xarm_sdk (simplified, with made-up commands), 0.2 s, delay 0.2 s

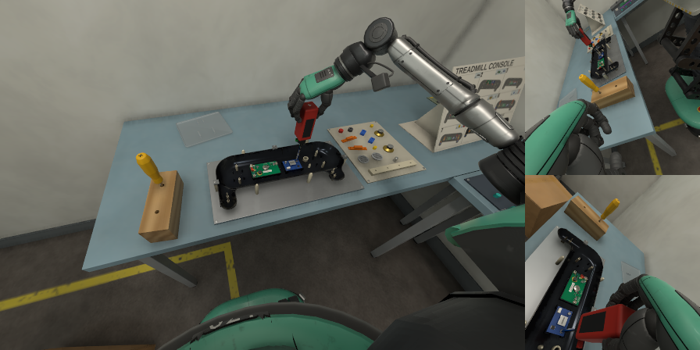R 523 -264 202, 16 -4 -99, 22 97 0, 35, tips 6 19 124, 21 67 124, 5 72 125, -12 72 121, -28 68 109. L 341 460 223, -1 0 -100, -26 97 0, 16, tips 17 -25 107, 17 -68 108, 6 -43 74, -10 -41 66, -21 -39 59. Base. Head -15 47. Camera 116 -20 516, 59 -18 -79, -25 -97 2
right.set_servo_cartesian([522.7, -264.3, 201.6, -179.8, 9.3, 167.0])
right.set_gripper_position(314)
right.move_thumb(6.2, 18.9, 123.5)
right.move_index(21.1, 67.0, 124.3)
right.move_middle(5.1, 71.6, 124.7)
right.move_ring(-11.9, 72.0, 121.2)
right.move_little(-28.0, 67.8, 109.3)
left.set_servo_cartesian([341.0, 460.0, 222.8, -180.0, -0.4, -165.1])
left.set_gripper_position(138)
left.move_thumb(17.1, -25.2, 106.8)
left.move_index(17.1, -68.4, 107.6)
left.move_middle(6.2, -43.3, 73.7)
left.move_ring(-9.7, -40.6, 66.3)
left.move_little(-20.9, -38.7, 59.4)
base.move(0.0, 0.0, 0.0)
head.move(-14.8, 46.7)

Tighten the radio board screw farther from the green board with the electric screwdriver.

right.set_servo_cartesian([523.7, -265.6, 202.4, -179.3, 9.1, 165.7])
right.set_gripper_position(179)
right.move_thumb(29.0, 64.9, 104.5)
right.move_index(19.9, 50.7, 119.2)
right.move_middle(4.9, 58.2, 121.2)
right.move_ring(-11.2, 64.3, 119.5)
right.move_little(-27.9, 67.7, 109.3)
left.set_servo_cartesian([341.7, 459.6, 222.6, -180.0, -0.4, -165.1])
left.set_gripper_position(135)
left.move_thumb(17.1, -25.3, 106.8)
left.move_index(16.7, -68.4, 107.5)
left.move_middle(6.2, -43.3, 73.9)
left.move_ring(-9.8, -40.7, 66.4)
left.move_little(-20.6, -38.6, 59.3)
